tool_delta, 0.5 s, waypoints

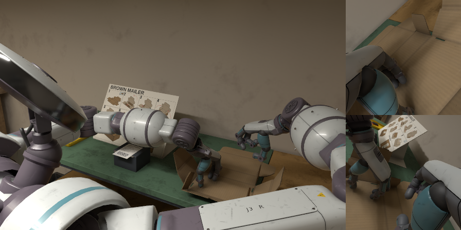R 297 476 919, -10 98 15, -57 -18 80, 21, tips 24 29 133, 25 87 135, 8 54 93. L 156 607 942, 0 100 -1, -71 -1 -70, 53, tips 20 -21 153, 30 -94 154, 6 -95 154. Base. Camera 1470, 1 34 94, 100 -3 0

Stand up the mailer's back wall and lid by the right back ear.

R406504576516497457496t500501500i500497500m500501500 L512495491501500541534t502518500i500482500m500482500 B500500500
